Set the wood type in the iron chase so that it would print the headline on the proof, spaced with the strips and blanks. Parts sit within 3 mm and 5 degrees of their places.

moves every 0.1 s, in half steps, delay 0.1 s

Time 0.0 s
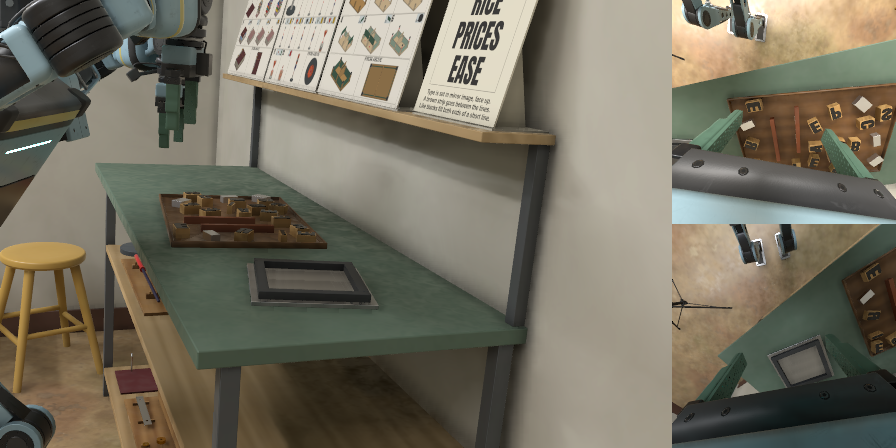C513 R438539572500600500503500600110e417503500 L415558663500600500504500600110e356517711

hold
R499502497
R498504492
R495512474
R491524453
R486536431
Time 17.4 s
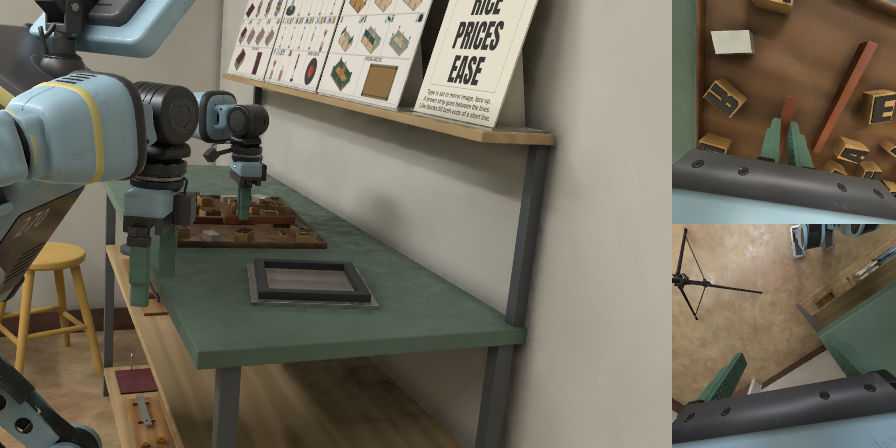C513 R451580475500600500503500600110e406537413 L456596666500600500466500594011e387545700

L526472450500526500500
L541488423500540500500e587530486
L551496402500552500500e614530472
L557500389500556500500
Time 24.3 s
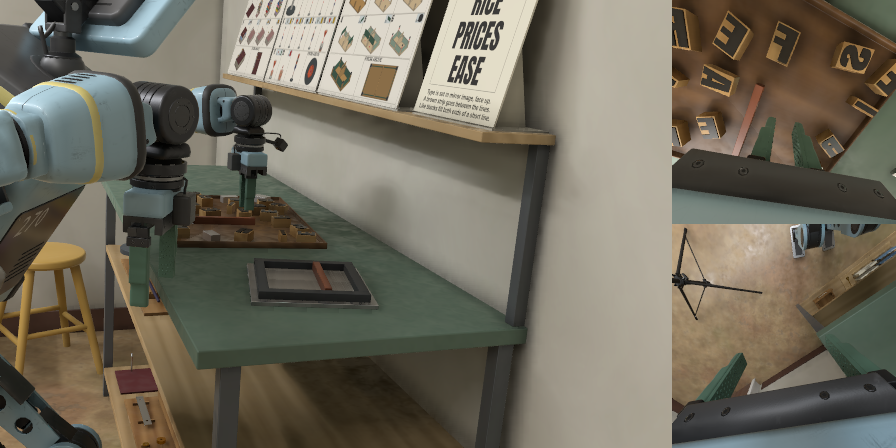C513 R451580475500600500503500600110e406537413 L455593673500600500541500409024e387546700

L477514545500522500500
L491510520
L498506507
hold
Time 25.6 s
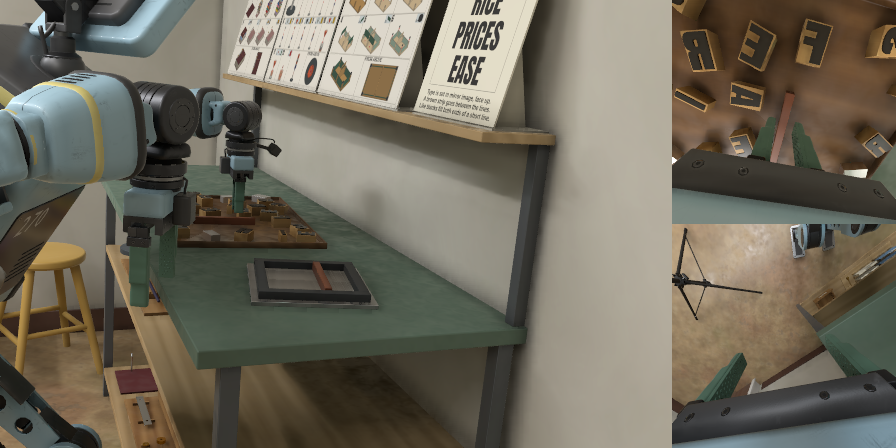C513 R451580475500600500503500600110e406537413 L450597682500600500527500404024e376544700

L500526500
L500516500
hold
hold
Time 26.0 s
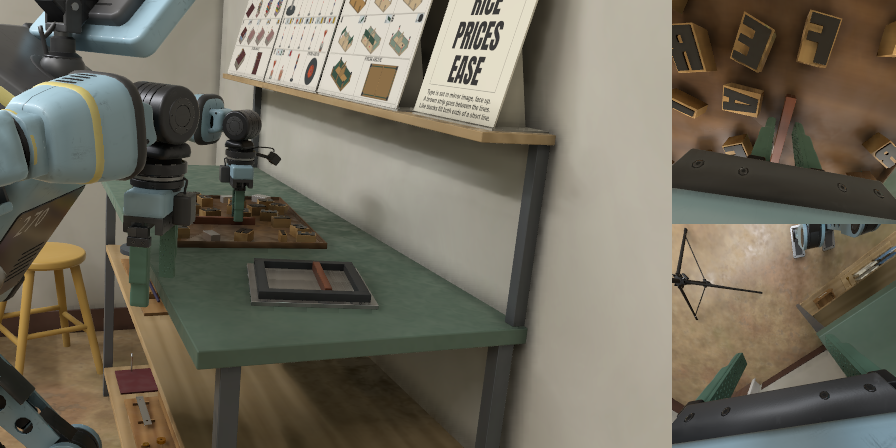C513 R451580475500600500503500600110e406537413 L450602682500600500527500404024e376544700

L500500500
hold
L500500500500500500476
hold
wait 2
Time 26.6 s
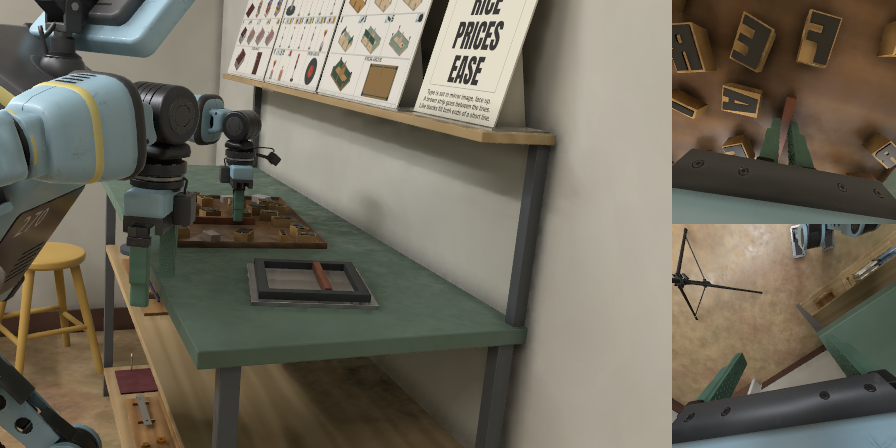C513 R451580475500600500503500600110e406537413 L450602682500600500527500404012e376544700

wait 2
L500490500
L500476500
L502458496500498500500
L506446485500492500500
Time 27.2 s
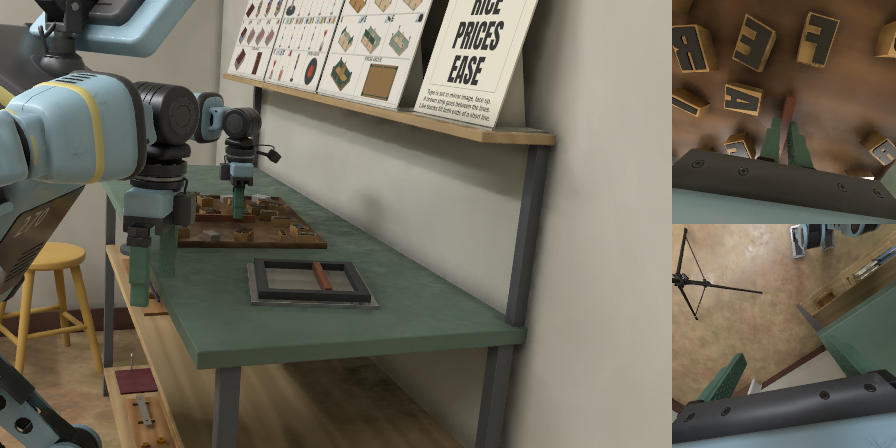C513 R451580475500600500503500600110e406537413 L450600682500600500527500404011e376544700

L514458457500478500500
L524480429500464500500
L534494403500450500500
L540498385500440500500
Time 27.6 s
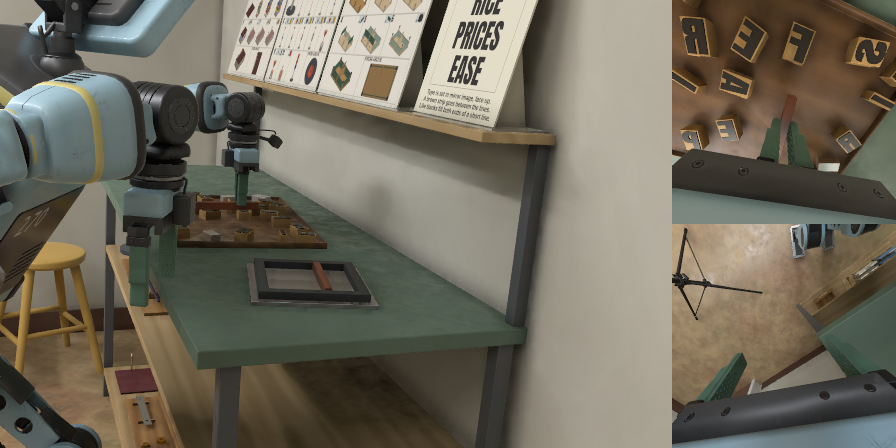C513 R451580475500600500503500600110e406537413 L454591673500600500542500409011e383545700

L541500376500436500500
L543500375499434498500e618518474
L542500373499432498500
L543498372497432500500
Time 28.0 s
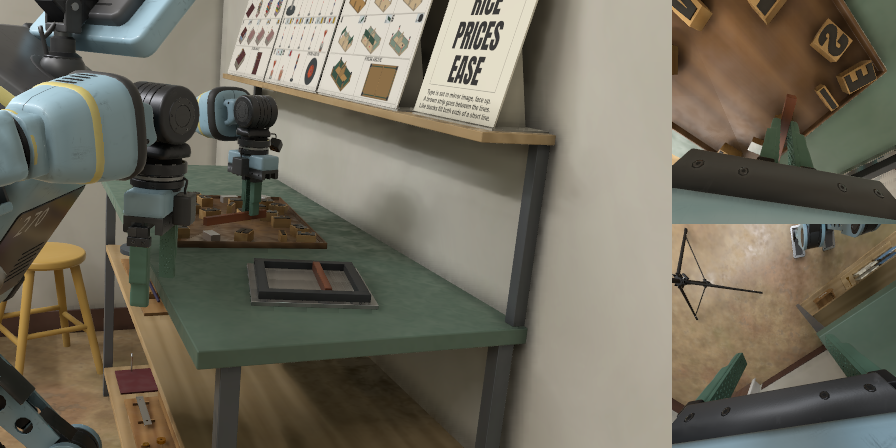C513 R451580475500600500503500600110e406537413 L463591647500600501578500438011e406549697

L543500369497432500500
L545500368499430498500e619508421
L543502369499430498500e610502410
L543502369497432500500e598502405
